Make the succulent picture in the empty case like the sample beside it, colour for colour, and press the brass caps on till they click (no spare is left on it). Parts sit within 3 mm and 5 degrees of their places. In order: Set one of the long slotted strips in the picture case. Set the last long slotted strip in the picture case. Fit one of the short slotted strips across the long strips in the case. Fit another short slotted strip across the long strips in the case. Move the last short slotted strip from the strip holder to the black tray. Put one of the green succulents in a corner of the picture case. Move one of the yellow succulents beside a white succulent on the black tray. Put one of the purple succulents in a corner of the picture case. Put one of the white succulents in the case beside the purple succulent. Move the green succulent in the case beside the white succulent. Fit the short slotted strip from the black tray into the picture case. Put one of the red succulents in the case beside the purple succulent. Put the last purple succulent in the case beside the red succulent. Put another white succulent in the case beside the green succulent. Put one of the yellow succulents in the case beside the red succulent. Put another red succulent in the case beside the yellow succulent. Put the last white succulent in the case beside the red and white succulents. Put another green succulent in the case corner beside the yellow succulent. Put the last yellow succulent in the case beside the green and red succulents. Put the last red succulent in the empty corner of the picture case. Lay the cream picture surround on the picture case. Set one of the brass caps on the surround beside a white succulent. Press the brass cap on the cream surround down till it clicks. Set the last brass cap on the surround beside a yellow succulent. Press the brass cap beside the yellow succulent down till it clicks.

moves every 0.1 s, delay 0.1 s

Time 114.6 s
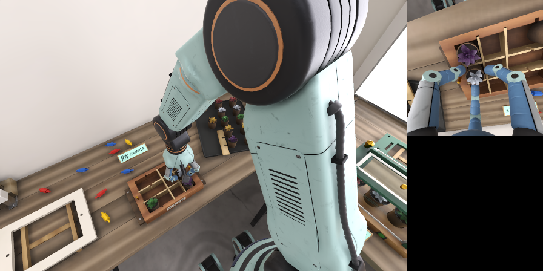C552 R482654332500600500402500520041t500471646i525515647m476515646e518521294

R500485500
R499482499m499500500
R494483492
R487486483
R480492474
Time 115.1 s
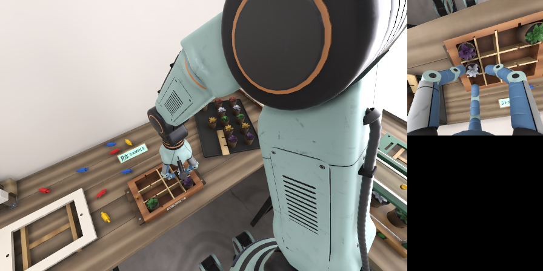C552 R480646330500600501402500520043t500471646i526515647m475515647e522518289

R475498467
R473502465
R473503465
R475503468
R479502473
